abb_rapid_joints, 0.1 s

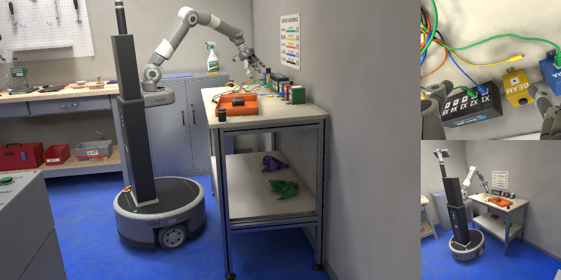R joints 17 34 33 86 -63 65 -25, 743 -8 974, 32 -26 -91, 76 65 8, 137, tips 0 -81 176, 30 124 157, 0 79 179, -30 121 160. Torso joints 661. Base. Camera -406 -2128 1274, 33 89 -30, 93 -37 -8
MoveAbsJ [16.9,33.6,33.2,86.1,-62.6,65.2,-25.0], vmax, fine, tool0;
g_MoveTo 137.0;
Set_thumb [0.0,-81.3,176.5];
Set_index [30.3,124.3,157.1];
Set_middle [0.0,78.9,178.6];
Set_ring [-30.3,121.0,160.3];
Set_torso [661.0];
Set_base [0.0,0.0,0.0];

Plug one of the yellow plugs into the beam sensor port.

MoveAbsJ [24.2,33.6,38.7,88.1,-56.8,59.9,-40.2], vmax, fine, tool0;
g_MoveTo 121.0;
Set_thumb [0.0,-74.3,175.5];
Set_index [30.3,124.0,157.1];
Set_middle [0.0,67.9,177.6];
Set_ring [-30.3,124.2,157.0];
Set_base [0.1,0.0,0.0];
